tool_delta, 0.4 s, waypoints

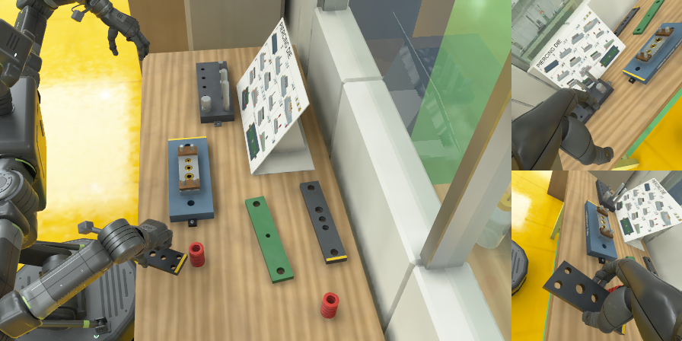R -237 1074 705, 0 100 -1, 35 0 94, 49, tips 15 14 125, 23 79 125, 6 79 125, -10 42 56, -22 42 51. L -372 941 1329, 0 100 0, -98 0 18, 68, tips 15 -5 124, 23 -88 125, 6 -89 125, -10 -40 66, -21 -39 59. Base. Camera 1163, 1 74 67, 100 -1 0

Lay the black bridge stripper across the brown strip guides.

R537598485499500423485t504545485i498476495m500476493r500499501l500500500 L499500500500500500501t500500500i500500500r500500500l500500499
